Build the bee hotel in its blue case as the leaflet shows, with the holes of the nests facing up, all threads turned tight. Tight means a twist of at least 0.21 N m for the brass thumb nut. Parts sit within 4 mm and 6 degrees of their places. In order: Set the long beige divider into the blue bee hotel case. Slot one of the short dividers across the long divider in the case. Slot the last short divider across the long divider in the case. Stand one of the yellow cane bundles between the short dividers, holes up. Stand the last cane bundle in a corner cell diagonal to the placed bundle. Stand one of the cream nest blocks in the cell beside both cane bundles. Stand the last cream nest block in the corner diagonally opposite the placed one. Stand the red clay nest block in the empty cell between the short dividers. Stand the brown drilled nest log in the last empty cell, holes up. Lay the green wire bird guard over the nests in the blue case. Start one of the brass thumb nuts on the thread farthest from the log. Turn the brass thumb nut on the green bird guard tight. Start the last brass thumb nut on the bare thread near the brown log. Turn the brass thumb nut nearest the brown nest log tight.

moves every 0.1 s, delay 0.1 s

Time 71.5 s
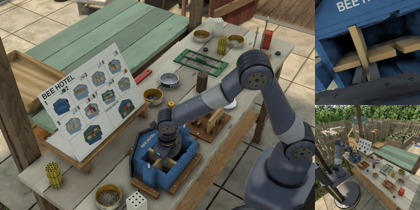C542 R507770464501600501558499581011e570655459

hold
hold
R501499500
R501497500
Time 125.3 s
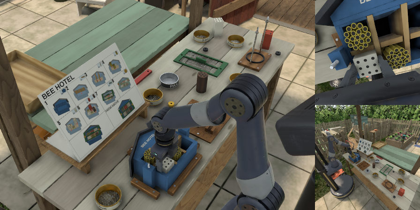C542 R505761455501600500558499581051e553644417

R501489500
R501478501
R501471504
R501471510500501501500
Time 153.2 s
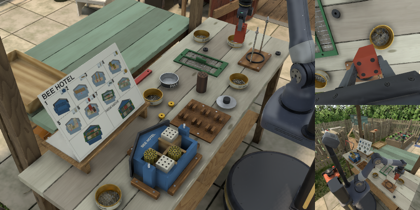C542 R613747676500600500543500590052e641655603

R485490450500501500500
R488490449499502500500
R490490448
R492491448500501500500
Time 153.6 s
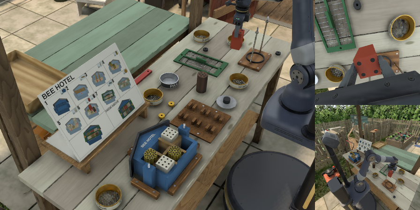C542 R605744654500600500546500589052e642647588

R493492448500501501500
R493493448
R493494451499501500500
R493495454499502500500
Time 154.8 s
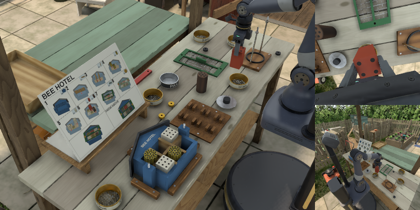C542 R597739609500600500549500587052e654640561

hold
hold
R501499501
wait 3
B500503500
B500512500
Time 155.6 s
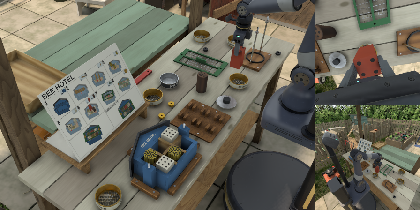C542 R597739609500600500549500587052e654640561

B500525500
B500537500
B500547500
B500554500
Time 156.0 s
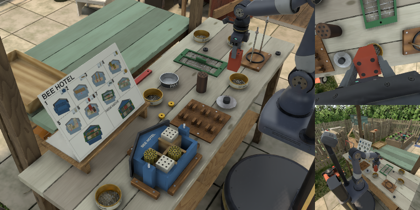C542 R591739601500600500549500587052e648640553

B500559500
B500561500
B500561500
B499557501
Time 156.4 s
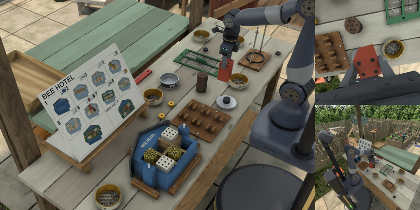C542 R576739580500600500549500587052e633640532

B499551501
B500542500
B500531500
B500519500
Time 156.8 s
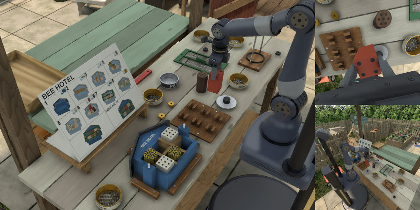C542 R563739561500600500549500587052e620640513

hold
hold
R500498500 B500500500
R493494493
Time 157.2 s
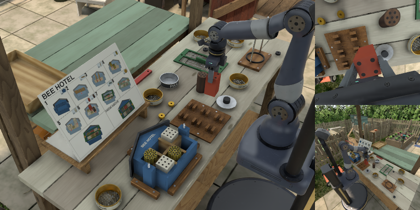C542 R560739558500600500549500587052e617640509

R485490485
R478488477500501500500
R473488469
R474489461500501500500
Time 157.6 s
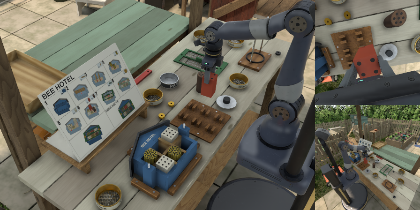C542 R554736551500600501549500587052e616640508

R476489456
R476489454499502501500
R475489455499502501500
R474484459499502500500
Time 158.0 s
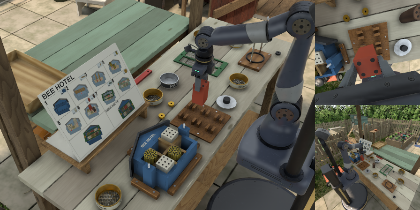C542 R542732533500600501551499586052e615639506

R472478461500502500500
R470479462500502500500
R469484461499502500500
R468492461
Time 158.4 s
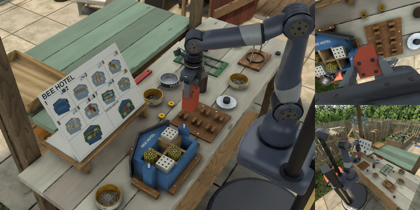C542 R529724515500600501554499584052e610640505

R468499460500502501500
R468506460500502501500
R469510461
R471515463499502500500
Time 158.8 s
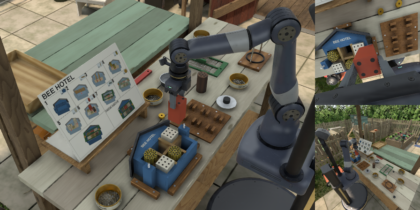C542 R515724497500600501556499583052e597643501

R474518467
R479520474
R486520482500501501500
R492518490
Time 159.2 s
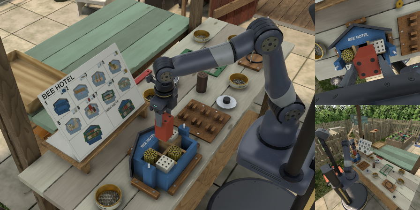C542 R503733482500600500557500582052e583649496

R497515495
R500508499
hold
hold
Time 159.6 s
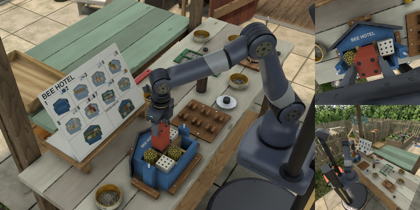C542 R500740479500600500558500581052e579651494

hold
hold
hold
R502497501
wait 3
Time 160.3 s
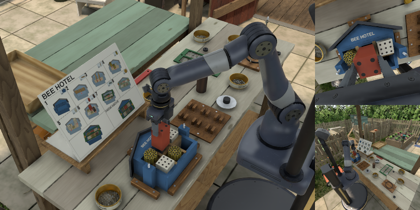C542 R500739479500600500558500581052e579651494

hold
R501499500
R501501500
R502503500
R502504500
R501504501
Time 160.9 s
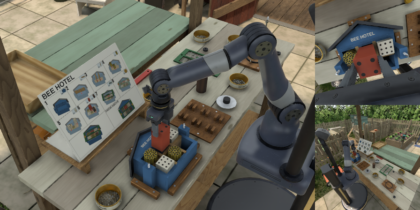C542 R501741479500600500558500581052e579651494

R501503501
R501503501
R501503500
hold
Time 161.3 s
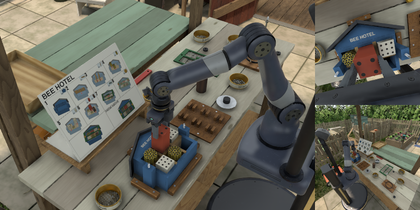C542 R501743479499600500558500581052e578652494

R501498501501500500500
hold
hold
R502503501
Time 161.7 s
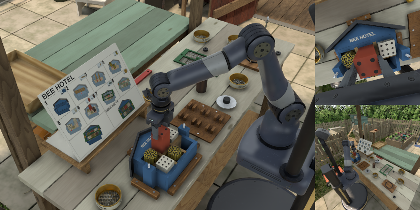C542 R500744479500600501558500581052e578652494

R502509501
R501516500500500499500
R501520500
R501521501
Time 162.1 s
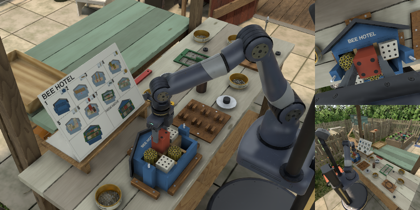C542 R500750479500600501558499581052e576653493

R501520501
R501518500
R501515500500500499500
R501510500
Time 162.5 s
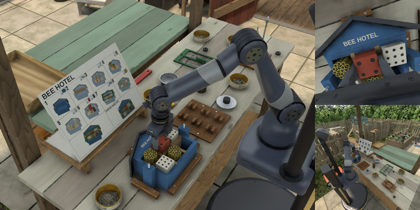C542 R500759479500600501558499581052e572656492

R501507500
hold
hold
R502499501500500500510
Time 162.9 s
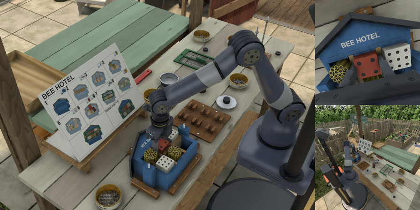C542 R500762479501600501558499581052e570657492

R502497501500500500504
R502489501
R502479501
R503473503
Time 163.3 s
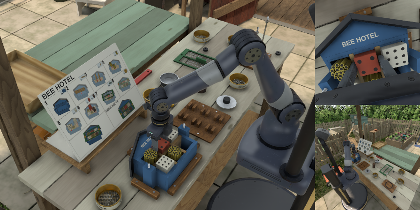C542 R501759479501600500558499581056e572656492

R505473508
R511481520
R518490531500500500521
R524494540
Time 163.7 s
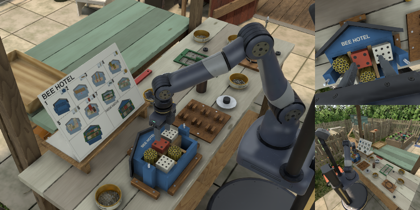C542 R504749485501600501558499581056e578652495

R526496544
R526498546
R526499547
R525500548
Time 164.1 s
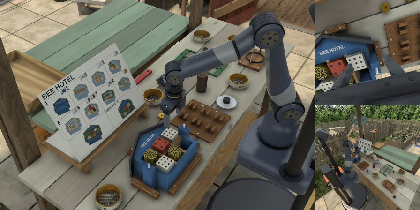C542 R515748504500600500558500581077e587647502

R524502548
R523503548
R522502548
R523499548
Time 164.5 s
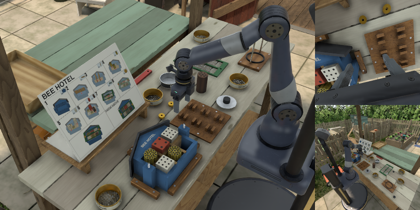C542 R525749525500600500558500581077e594644509

R522497548
R521496549
R522497549
R522498549
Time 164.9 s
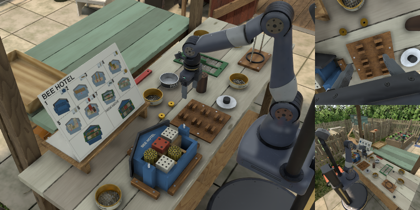C542 R535748547500600500558500581077e598643514

R521499549
R520501548
R521503548
R520505546
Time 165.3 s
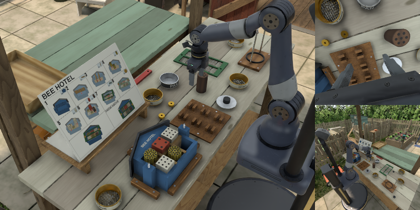C542 R544748568501600500558500581077e600644521

R519506543500500501500
R516507537
R513508531
R509509521
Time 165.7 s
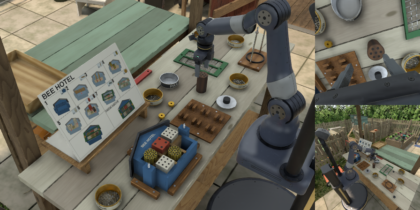C542 R552752586500600499558501581077e599647531

R506509514
R503506506
hold
hold
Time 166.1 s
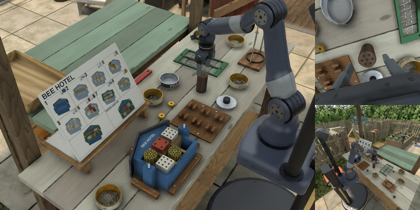C542 R554755591500600500558501582077e598649535

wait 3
R500500499
hold
hold
R501499499
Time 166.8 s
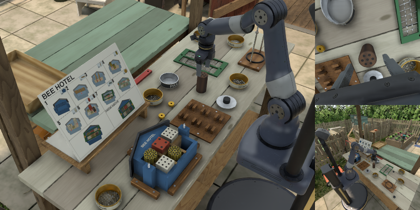C542 R554755591500600500558500581077e598649535

hold
R501501500
R501507500
R501514500
R501517499501501500500
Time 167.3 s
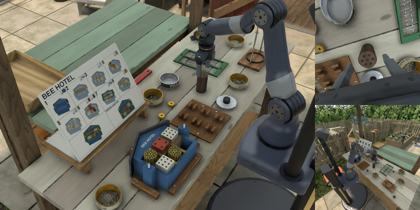C542 R554756591500600500558500581077e598649536

R500516500
R500513500500500500500
R501509500
hold
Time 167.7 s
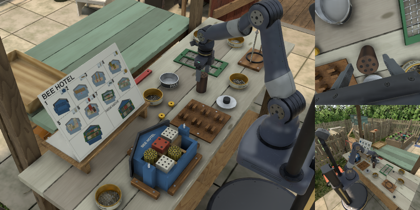C542 R554763591500600500559500581077e595651538

hold
R501500499500500500468
hold
hold
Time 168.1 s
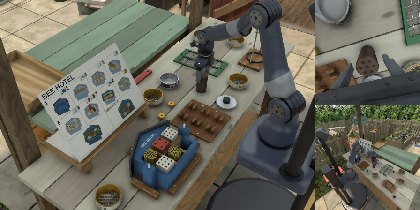C542 R554764591500600500559500581071e595652539

R500499500
hold
hold
hold
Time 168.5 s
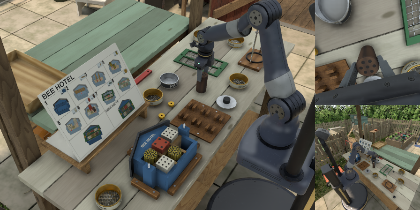C542 R554764591500600500558500581051e595652539

hold
R500489496
R499479491
R495474481
R492473470
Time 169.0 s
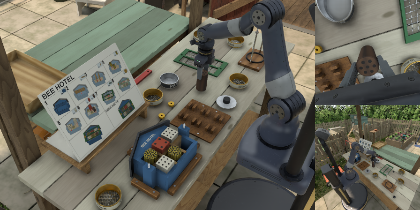C542 R553759588500600500559500581051e596650536

R490474461500499500500
R488476457
R486477455500499500500
R485477455499498500500
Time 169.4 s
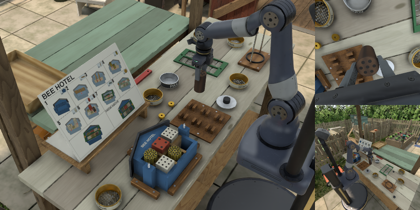C542 R548748571500600501558499582051e601644524

R485477455
R486479455499499500500
R487481454500499500500
R488483453500498500500
